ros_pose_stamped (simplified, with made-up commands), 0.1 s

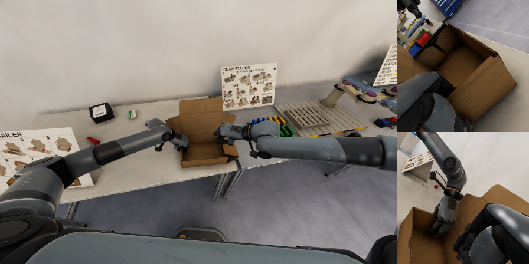R 504 -64 162, 16 35 -92, 36 85 39, 0, tips 24 43 81, 23 47 124, 6 44 75, -13 40 67. L 529 122 27, 9 8 -99, -15 99 7, 4, tips 17 -34 123, 24 -55 125, 6 -55 124, -13 -54 121. Base. Head 4 50. Camera 128 4 666, 65 4 -76, 6 -100 0
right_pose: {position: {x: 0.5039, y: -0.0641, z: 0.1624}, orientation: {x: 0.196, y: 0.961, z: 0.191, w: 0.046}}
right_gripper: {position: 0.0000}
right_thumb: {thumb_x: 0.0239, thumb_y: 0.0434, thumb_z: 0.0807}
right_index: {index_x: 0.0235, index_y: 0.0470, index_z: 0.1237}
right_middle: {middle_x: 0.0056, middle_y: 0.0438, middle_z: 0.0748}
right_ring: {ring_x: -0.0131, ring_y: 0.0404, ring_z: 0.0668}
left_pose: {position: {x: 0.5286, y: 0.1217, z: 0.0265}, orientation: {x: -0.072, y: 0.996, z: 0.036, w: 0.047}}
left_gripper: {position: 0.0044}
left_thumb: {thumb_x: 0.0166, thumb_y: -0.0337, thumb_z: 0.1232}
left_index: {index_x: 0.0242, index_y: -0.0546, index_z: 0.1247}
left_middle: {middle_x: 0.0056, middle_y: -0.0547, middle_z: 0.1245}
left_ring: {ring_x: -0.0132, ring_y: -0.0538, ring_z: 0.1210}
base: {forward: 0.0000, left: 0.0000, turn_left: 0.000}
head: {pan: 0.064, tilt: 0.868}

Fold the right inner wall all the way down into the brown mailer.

right_pose: {position: {x: 0.5125, y: -0.0782, z: 0.1638}, orientation: {x: 0.182, y: 0.964, z: 0.188, w: 0.052}}
right_thumb: {thumb_x: 0.0246, thumb_y: 0.0436, thumb_z: 0.0803}
right_index: {index_x: 0.0235, index_y: 0.0480, index_z: 0.1237}
right_middle: {middle_x: 0.0056, middle_y: 0.0438, middle_z: 0.0747}
right_ring: {ring_x: -0.0126, ring_y: 0.0405, ring_z: 0.0675}
left_pose: {position: {x: 0.5285, y: 0.1219, z: 0.0267}, orientation: {x: -0.073, y: 0.996, z: 0.036, w: 0.047}}
left_gripper: {position: 0.0000}
left_thumb: {thumb_x: 0.0215, thumb_y: -0.0670, thumb_z: 0.1085}
left_index: {index_x: 0.0232, index_y: -0.0370, index_z: 0.1162}
left_middle: {middle_x: 0.0056, middle_y: -0.0462, middle_z: 0.1200}
left_ring: {ring_x: -0.0132, ring_y: -0.0494, ring_z: 0.1189}
base: {forward: 0.0000, left: 0.0000, turn_left: -0.001}
